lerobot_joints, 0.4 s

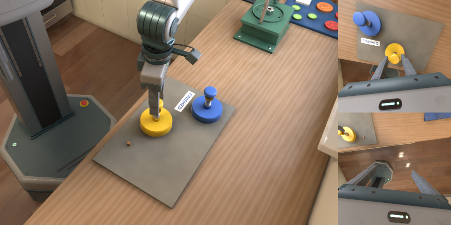R joints 114 49 -85 115 -66 103 -111, 496 -250 1172, 0 0 -100, 0 -100 0, 128. L joints 98 27 -100 97 -84 83 -75, 617 105 968, -1 0 -100, 58 -81 -1, 46. Torso joints 702. Camera 1029 -265 1624, -44 44 -78, 68 73 4
{"right_j1.pos": 113.8, "right_j2.pos": 49.1, "right_j3.pos": -85.4, "right_j4.pos": 114.9, "right_j5.pos": -66.0, "right_j6.pos": 103.3, "right_j7.pos": -110.7, "right_grip.pos": 100, "left_j1.pos": 97.8, "left_j2.pos": 27.1, "left_j3.pos": -99.6, "left_j4.pos": 97.1, "left_j5.pos": -83.8, "left_j6.pos": 83.4, "left_j7.pos": -75.4, "left_grip.pos": 36, "t1.pos": 701.8}

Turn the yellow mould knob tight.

{"right_j1.pos": 113.9, "right_j2.pos": 49.1, "right_j3.pos": -85.4, "right_j4.pos": 114.8, "right_j5.pos": -65.9, "right_j6.pos": 103.4, "right_j7.pos": -110.7, "right_grip.pos": 100, "left_j1.pos": 99.9, "left_j2.pos": 26.8, "left_j3.pos": -102.4, "left_j4.pos": 97.3, "left_j5.pos": -82.4, "left_j6.pos": 81.2, "left_j7.pos": -16.2, "left_grip.pos": 36, "t1.pos": 700.6}
